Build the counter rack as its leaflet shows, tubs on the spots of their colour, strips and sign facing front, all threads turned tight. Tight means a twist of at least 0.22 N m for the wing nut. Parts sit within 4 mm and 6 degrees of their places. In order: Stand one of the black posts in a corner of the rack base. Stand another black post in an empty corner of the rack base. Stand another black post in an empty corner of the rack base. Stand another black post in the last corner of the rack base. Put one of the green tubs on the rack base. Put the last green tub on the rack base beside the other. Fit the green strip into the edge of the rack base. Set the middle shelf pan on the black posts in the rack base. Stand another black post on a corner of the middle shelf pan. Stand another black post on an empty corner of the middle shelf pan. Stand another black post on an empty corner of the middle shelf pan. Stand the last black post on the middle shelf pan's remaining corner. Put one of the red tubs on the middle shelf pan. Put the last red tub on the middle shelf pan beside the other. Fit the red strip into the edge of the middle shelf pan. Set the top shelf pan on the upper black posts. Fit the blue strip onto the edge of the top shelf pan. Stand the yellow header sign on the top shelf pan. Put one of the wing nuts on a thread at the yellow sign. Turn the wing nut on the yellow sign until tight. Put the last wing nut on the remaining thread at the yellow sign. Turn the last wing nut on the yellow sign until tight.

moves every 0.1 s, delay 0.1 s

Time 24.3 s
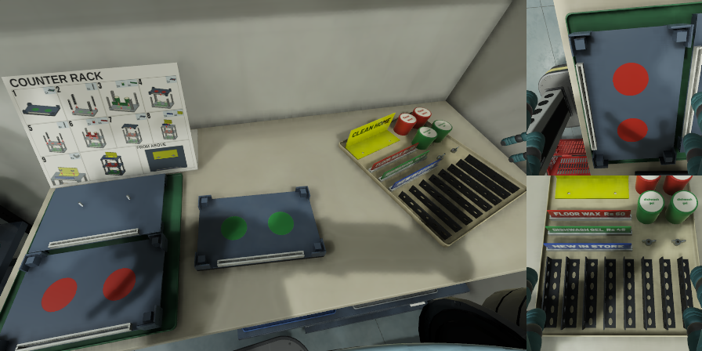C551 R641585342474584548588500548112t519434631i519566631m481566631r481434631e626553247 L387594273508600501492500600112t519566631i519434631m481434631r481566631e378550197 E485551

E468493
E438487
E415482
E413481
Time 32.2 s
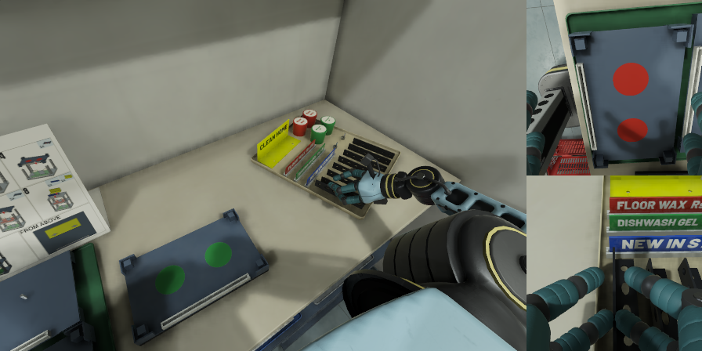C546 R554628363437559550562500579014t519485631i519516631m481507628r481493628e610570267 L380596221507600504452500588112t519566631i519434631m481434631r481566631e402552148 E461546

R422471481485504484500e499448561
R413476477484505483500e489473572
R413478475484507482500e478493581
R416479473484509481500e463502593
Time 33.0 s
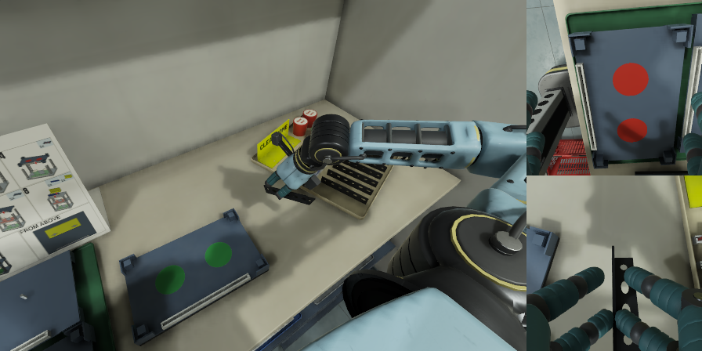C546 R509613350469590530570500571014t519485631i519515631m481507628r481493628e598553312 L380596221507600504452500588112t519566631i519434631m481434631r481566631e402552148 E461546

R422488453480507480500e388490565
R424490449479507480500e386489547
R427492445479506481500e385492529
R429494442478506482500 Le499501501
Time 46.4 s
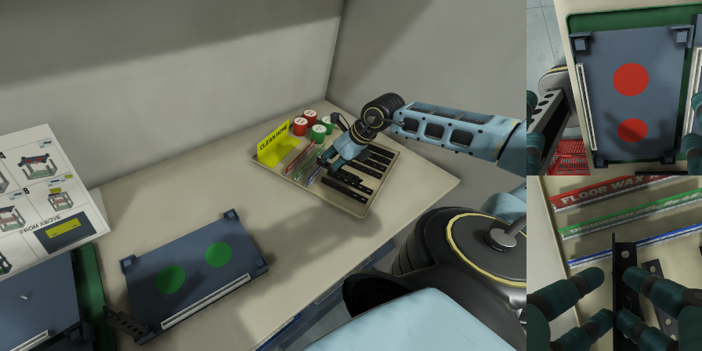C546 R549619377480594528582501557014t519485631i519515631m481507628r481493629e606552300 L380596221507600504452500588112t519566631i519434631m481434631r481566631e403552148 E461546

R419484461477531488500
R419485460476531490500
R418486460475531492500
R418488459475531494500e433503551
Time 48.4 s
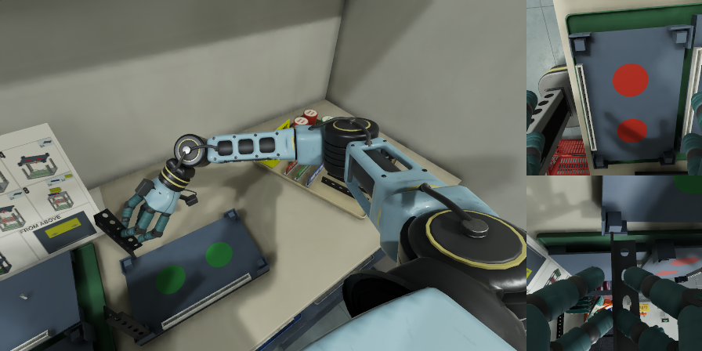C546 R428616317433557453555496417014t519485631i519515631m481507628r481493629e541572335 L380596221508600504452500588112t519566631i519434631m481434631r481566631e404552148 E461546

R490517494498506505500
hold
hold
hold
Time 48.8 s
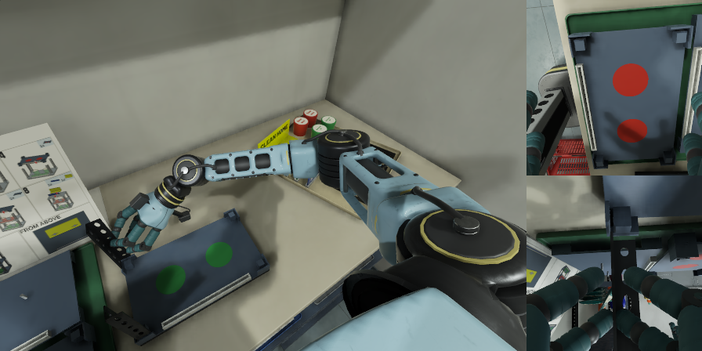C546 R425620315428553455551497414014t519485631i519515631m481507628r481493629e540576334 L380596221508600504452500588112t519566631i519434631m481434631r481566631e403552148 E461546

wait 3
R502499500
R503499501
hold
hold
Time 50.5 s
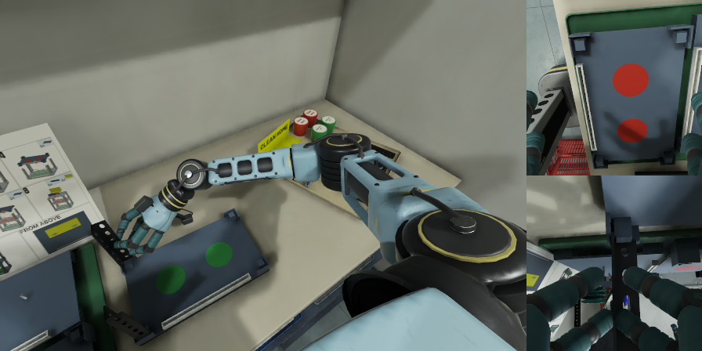C546 R426623316427552456550497414014t519485631i519515631m481507628r481493629e541578333 L380596221508600504452500588112t519566631i519434631m481434631r481566631e403552148 E461546

R501507500
R501507500
R501507500
R502507499
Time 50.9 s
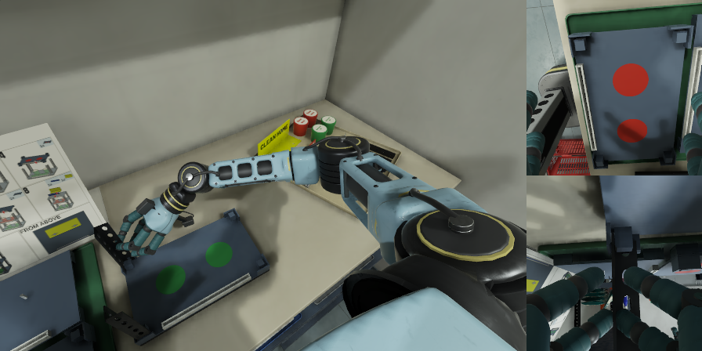C546 R426625316427552456550497414014t519485631i519515631m481507628r481493629e540579333 L380596221508600504452500588112t519566631i519434631m481434631r481566631e403552148 E461546

R502506499
hold
hold
hold
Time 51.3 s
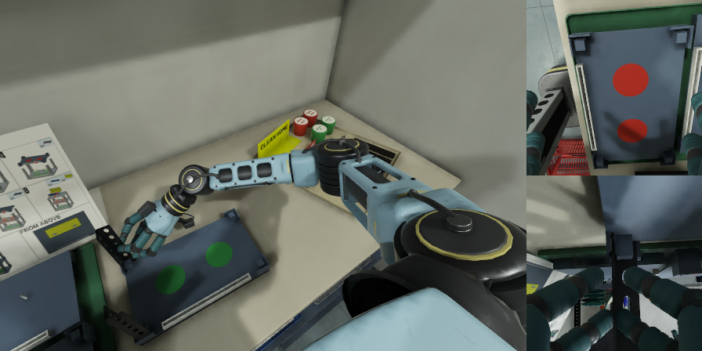C546 R426627316427552456550497414014t519485631i519515631m481507628r481493629e540580332 L380596221508600504452500588112t519566631i519434631m481434631r481566631e403552148 E461546

hold
Rm500494497r500506497
Rm500500501r500499500
Rt500498500i500502500m500502500r500498500
Rt500495500i500505500m500504500r500496500
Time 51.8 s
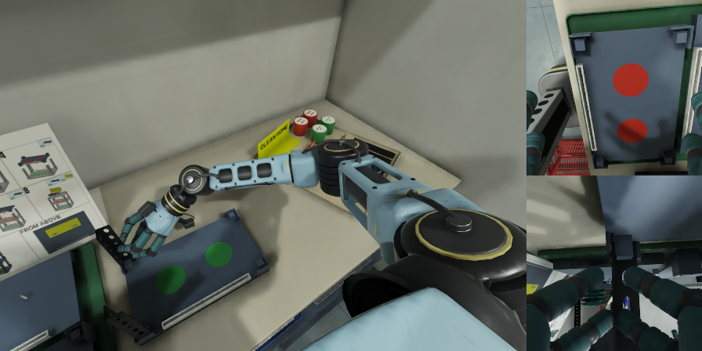C546 R426627316427552456550497414014t519485631i519515631m481507629r481492629e540580333 L380596221508600504452500588112t519566631i519434631m481434631r481566631e403552148 E461546

R501500500i500503500
Ri500502500m500503500
Rm500504501r500495501
Rm500505501r500494501
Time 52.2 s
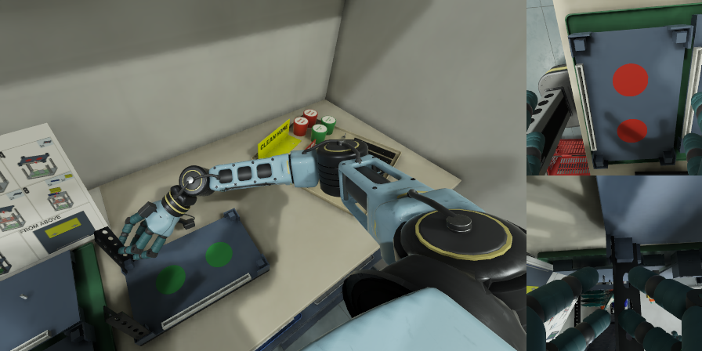C546 R426628316427552456550497414022t519480631i519518631m481511629r481489629e540580332 L380596221508600504452500588112t519566631i519434631m481434631r481566631e403552148 E461546

Rm500506502r500494502
Rt500501500
R504497501m500504501r500497501
R509493504
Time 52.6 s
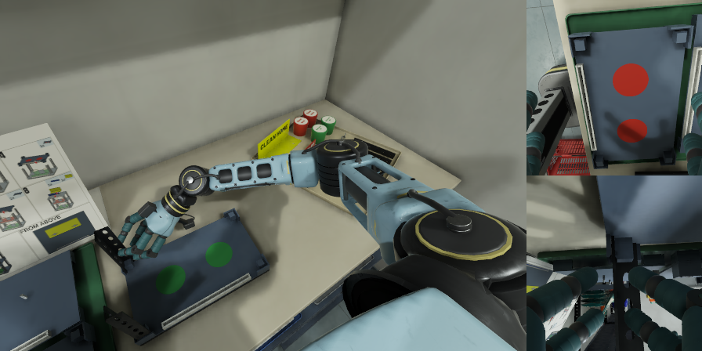C546 R426628316427552456550497414022t519480631i519519631m481517630r481483630e540580332 L380596221508600504452500587112t519566631i519434631m481434631r481566631e403552148 E461546

R516484509
R525473514
R533461518501498498500r500499500
R541451521504493495500
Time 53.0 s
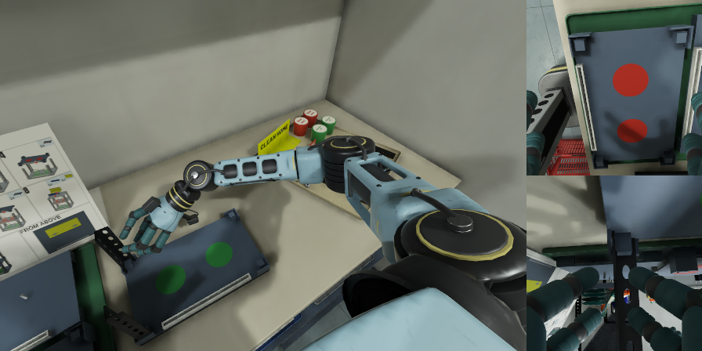C546 R429624318427552456550497414021t519481631i519519631m481519631r481482631e544578333 L380596221508600504452500588112t519566631i519434631m481434631r481566631e404552148 E461546

R548448524507486491500
R556454526511479486500
R562462529515474482500
R566469530518471481500
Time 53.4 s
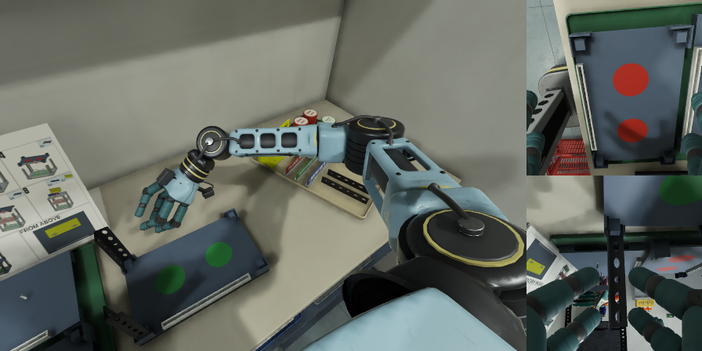C546 R445609326439562452561498421021t519481631i519519631m481519631r481481631e554566336 L380596221508600504452500588112t519566631i519434631m481434631r481566631e403552148 E461546

R568474531520470481500e506466504
R569478530522469482500e508470502
R569482530523469484500
R570485529524469485500
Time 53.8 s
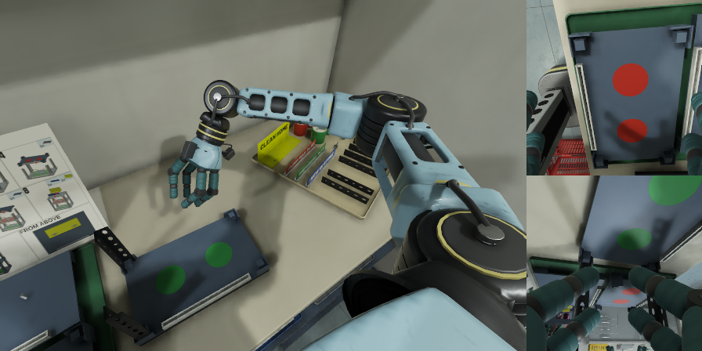C546 R463602334463579452579499439021t519481631i519519631m481519631r481481631e556558337 L380596221508600504452500588112t519566631i519434631m481434631r481566631e403552148 E461546

R569488529525469487500
R570491529526470489500
R569495529527470491500
R570498529528470493500
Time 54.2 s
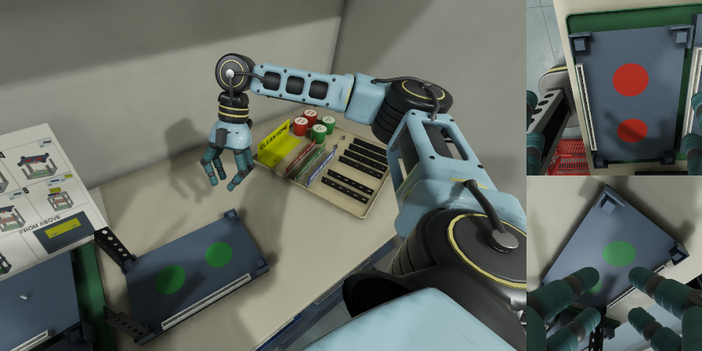C546 R487598344490595470595500470021t519481631i519519631m481519631r481481631e566552335 L380596221508600504452500587112t519566631i519434631m481434631r481566631e403552148 E461546

R570501528528469495500
R571504528528469498500
R571507528528469500500
R572510528528470502500
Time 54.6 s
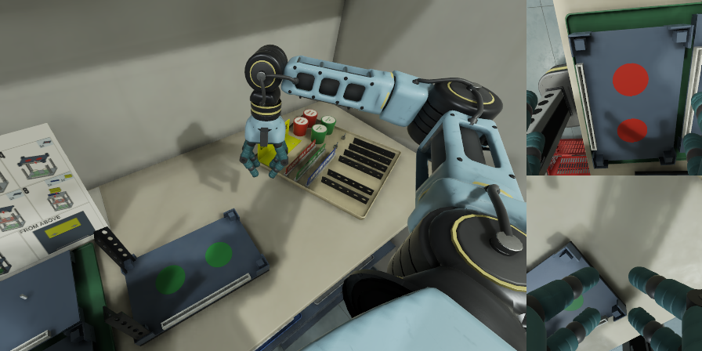C546 R505599353499600493600501497021t519481631i519519631m481519631r481481631e577552330 L380596221508600504452500588112t519566631i519434631m481434631r481566631e403552148 E461546

R572512527527470504500
R572515527527470506500
R571518527526470508500e556499423 Le499499501
R571521528526470511500e547499420
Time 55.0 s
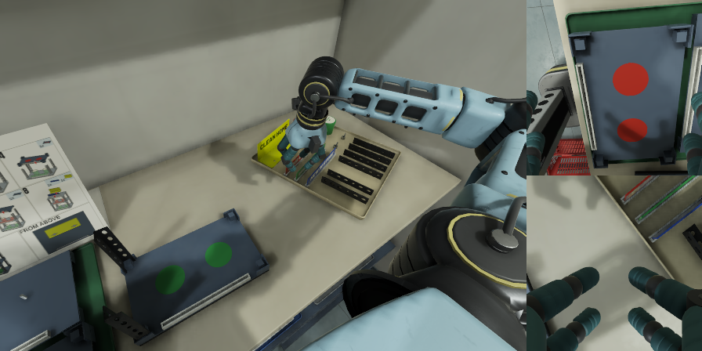C546 R526602362492598520596502529021t519481631i519519631m481519631r481481631e597551314 L380596221508600504452500588112t519566631i519434631m481434631r481566631e403552148 E461546

R571524528524470513500e536503425
R572528528524471515500e524508433
R571529528522473516500e515517450
R567529527520476516500
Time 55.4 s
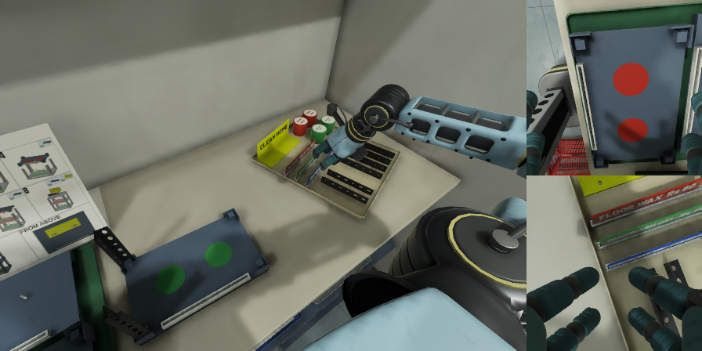C546 R546609371471588537581502559021t519481631i519519631m481519631r481481631e609552291 L380596221508600504452500588112t519566631i519434631m481434631r481566631e403552148 E461546

R556525523517480514500
R542520518513485511500
R527513512509490508500
hold
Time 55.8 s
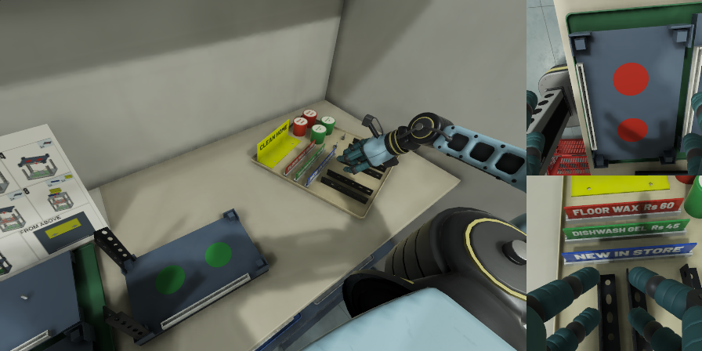C546 R563618379448574542565502576021t519481631i519519631m481519631r481481631e611560283 L380596221507600504452500588112t519566631i519434631m481434631r481566631e402552148 E461546

R506502502
hold
hold
hold
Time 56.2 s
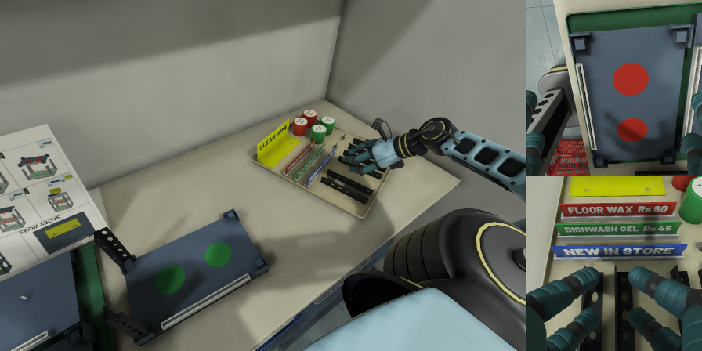C546 R567619380443571543561501579021t519481631i519519631m481519631r481481631e611563283 L380596221507600504452500587112t519566631i519434631m481434631r481566631e403552148 E461546

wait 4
R499500499
hold
hold
hold
R500502499t500504500i500496500m500496500r500504500
R501506499t500506498i500492498m500493498r500507498
R501512499t500503500i500497500m500497500r500504500
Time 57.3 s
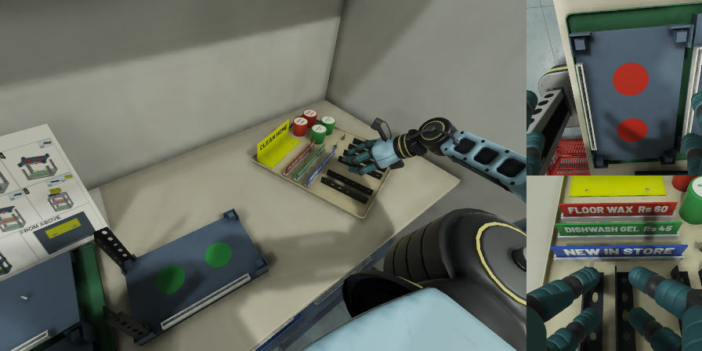C546 R567620380443571543561501579020t519482631i519518631m481519631r481481631e611563283 L380596221507600504452500588112t519566631i519434631m481434631r481566631e403552148 E461546

R501519499501500499500t500506498i500492497m500492497r500508497
R500526499t500499501i500501501m500502501r500498501
R501532499i500502501m500501501r500498501
R500533499r500497502
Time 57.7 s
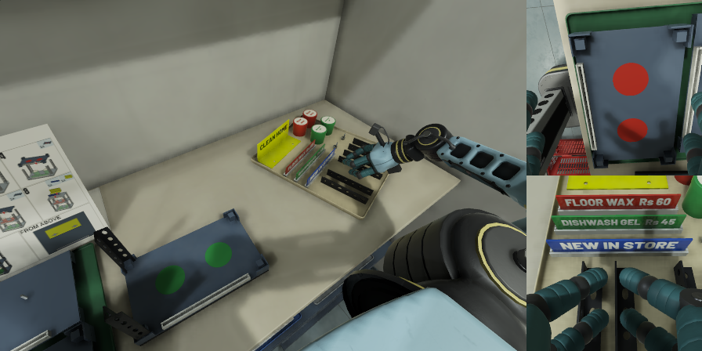C546 R567624380444571543561500579008t519488630i519511629m481512629r481488629e610564284 L380596221507600504452500588112t519566631i519434631m481434631r481566631e403552148 E461546

R501530499
R500523499
R501516499e498508502
R500509499
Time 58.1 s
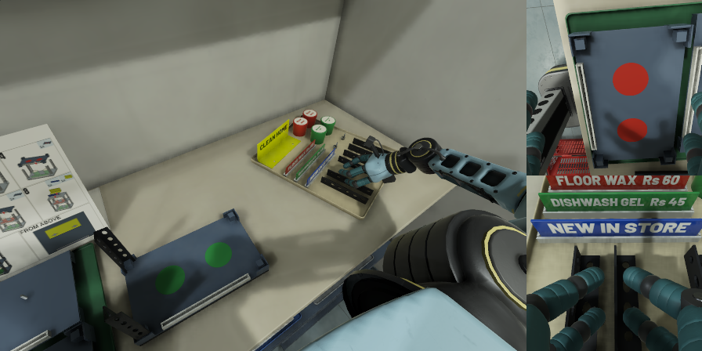C546 R567634380444571543561500579014t519485631i519515631m481515631r481485631e609566286 L380596221507600504452500588112t519566631i519434631m481434631r481566631e403552148 E461546

hold
hold
hold
hold
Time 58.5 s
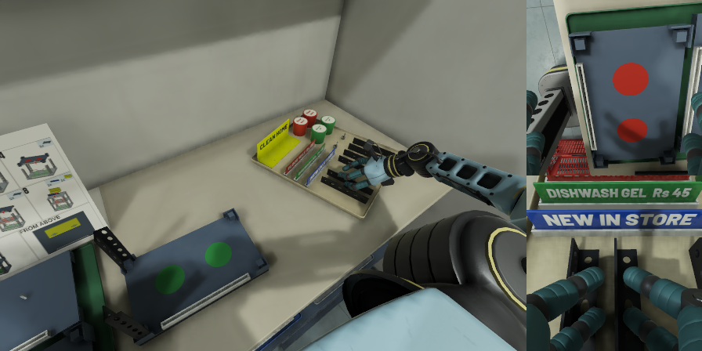C546 R567636380444571543561500579014t519485631i519515631m481515631r481485631e609568287 L380596221507600504452500588112t519566631i519434631m481434631r481566631e403552148 E461546

Rm500487495r500513495
hold
Rm500487495r500513495
Rm500488494r500512494
Rm500488494r500512494
hold
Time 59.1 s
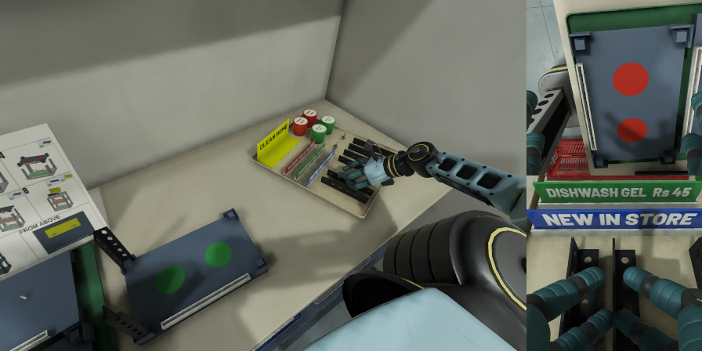C546 R567636380444571543561500579014t519485631i519515631m481507628r481493628e609568286 L380596221507600504452500588112t519566631i519434631m481434631r481566631e403552148 E461546

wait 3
R500492499
R499484498500500499500
R494471492497497496500
R486462484495493492500
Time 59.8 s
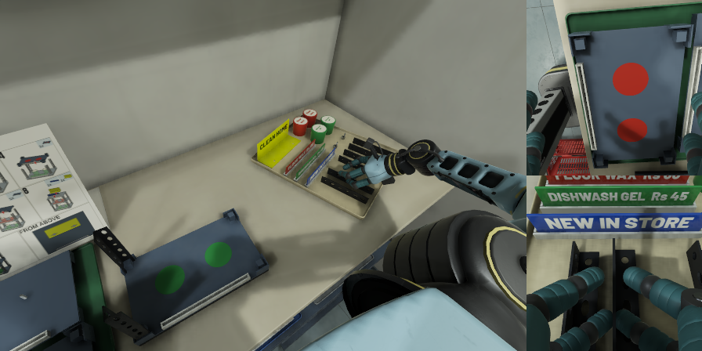C546 R567634380444571543561499579014t519485631i519515631m481507628r481493628e609567286 L380596221507600504452500588112t519566631i519434631m481434631r481566631e402552148 E461546

R473464472490487486500e504469502
R461472462487482479500e501469510
R452481454485478474500e497471520
R448487450486477471500e494477526
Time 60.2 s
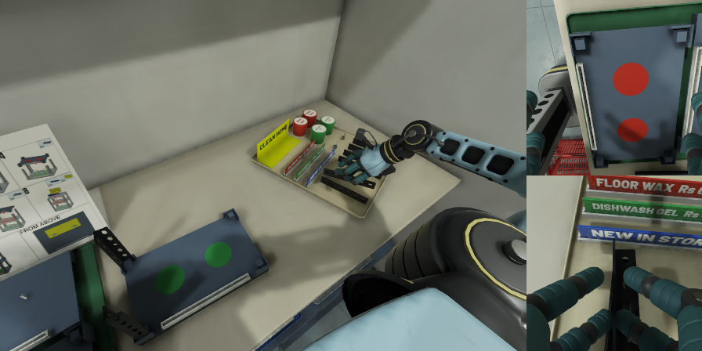C546 R559624372451582529550499587014t519485631i519515631m481507628r481493628e610559286 L380596221507600504452500588112t519566631i519434631m481434631r481566631e402552148 E461546

R446490448487476469500e489484535
R447491447489476468500e484491543
R447491447491476467500
R448491447493476466500
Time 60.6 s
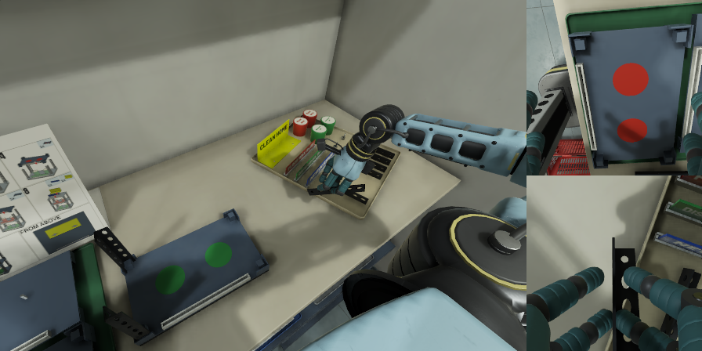C546 R543621356475597508527499596014t519485631i519515631m481507628r481493628e608553295 L380596221507600504452500588112t519566631i519434631m481434631r481566631e403552148 E461546

R447491446496476466500
R447491446498476466500
R447491445501476466500
R447491445503476466500
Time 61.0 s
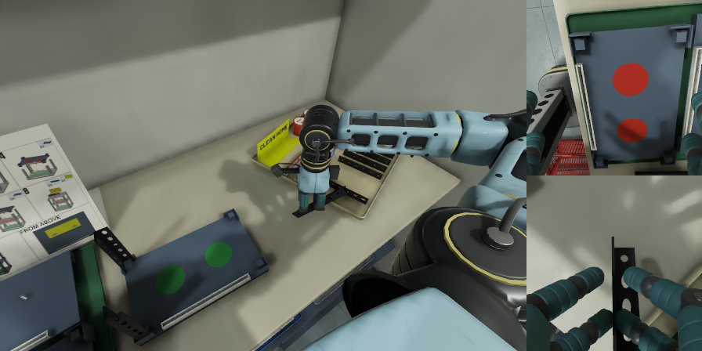C546 R528619340510600501502499600014t519485631i519515631m481507628r481493628e597553313 L380596221507600504452500588112t519566631i519434631m481434631r481566631e403552148 E461546

R448491444505475466500e391509565
R447492444507475467500e373501552
R448492444509475468500e361490534
R450492445511476469500e355481512 Le500500500
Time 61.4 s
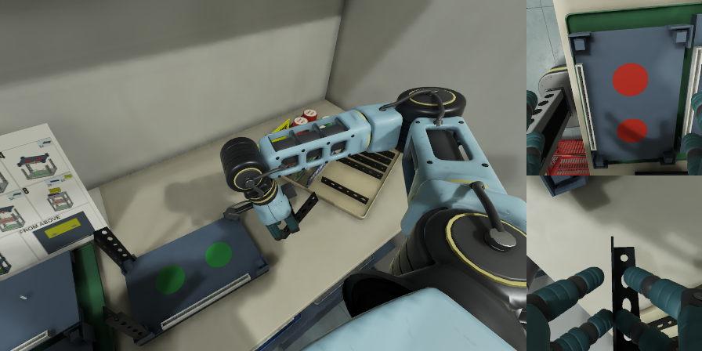C546 R513616323542590512475498597014t519485631i519515631m481507628r481493628e568556334 L380596221507600504452500588112t519566631i519434631m481434631r481566631e403552148 E461546

R455496449512478472500e362478490
R462501456512481476500e380480475
R474509469509487484500e414484473
R486514482505492491500e445487477
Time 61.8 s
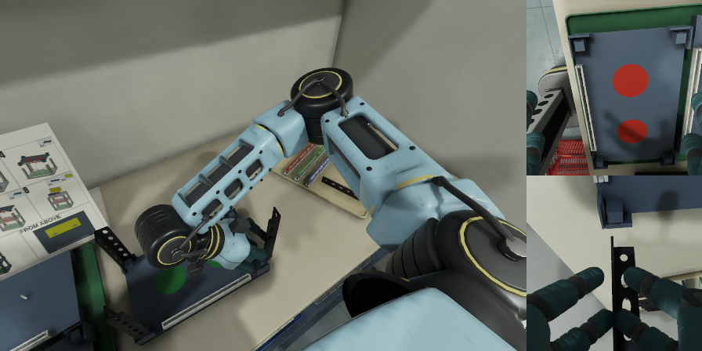C546 R500615309561571534453498588014t519485631i519515631m481507628r481493628e527550336 L380596221507600504452500587112t519566631i519434631m481434631r481566631e404552148 E461546

R495513492
hold
R501504499
hold
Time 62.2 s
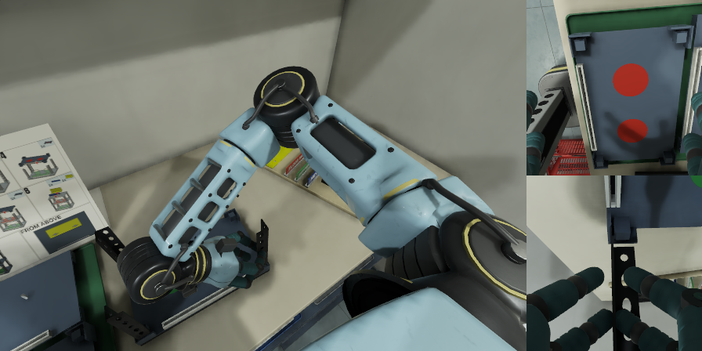C546 R497619306563567539449497586014t519485631i519515631m481507628r481493628e513548330 L380596221507600504452500588112t519566631i519434631m481434631r481566631e403552148 E461546

hold
hold
hold
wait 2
R502499500
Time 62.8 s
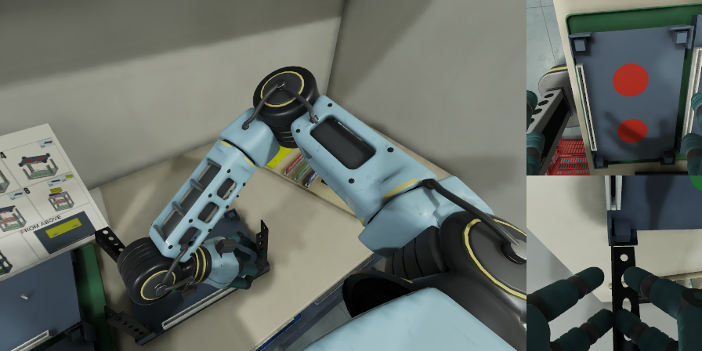C546 R497620306563567539449498586014t519485631i519515631m481507628r481493628e513548330 L380596221508600504452500587112t519566631i519434631m481434631r481566631e403552148 E461546

hold
R502499500501500500500
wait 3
R501500500
R501502501499500500500e500498500
R502504502499501499500e497496498
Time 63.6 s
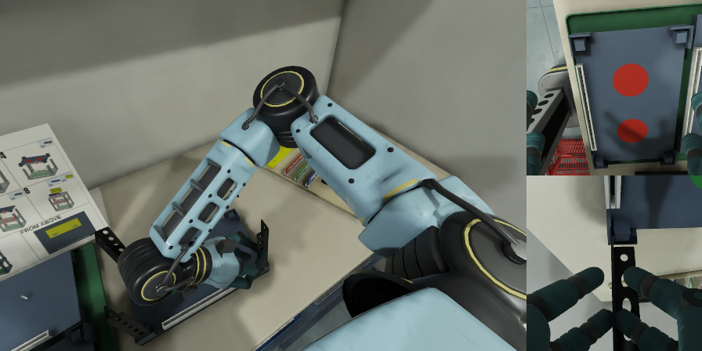C546 R497619306563567540449497586014t519485631i519515631m481507628r481493628e513547330 L380596221508600504452500588112t519566631i519434631m481434631r481566631e403552148 E461546

R502505502e497494498
R502506502499501499500e494493496
R501506501e494493496 Le499503501
R501506501e493493495
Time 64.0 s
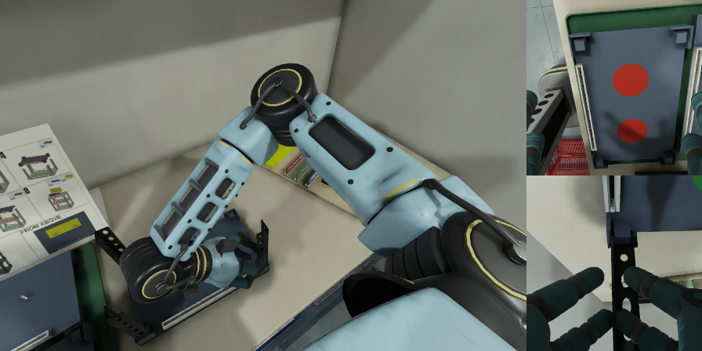C546 R497621307564567539450498586014t519485631i519515631m481507628r481493628e512546330 L380596221508600504452500588112t519566631i519434631m481434631r481566631e403552148 E461546

R501506500e493494495
R501506500e493495495
R501506500e494498496
R501506500e497500498
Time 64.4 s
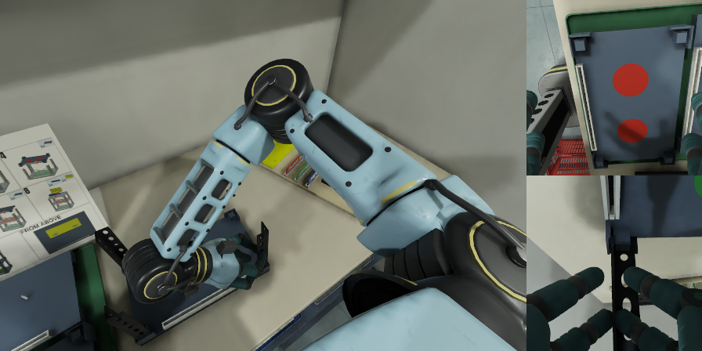C546 R497623307564566538450499586014t519485631i519515631m481507628r481493628e510544328 L380597221508600504452500587112t519566631i519434631m481434631r481566631e403552148 E461546

R502507500e498502499
R502507500
R501506500
R501506500
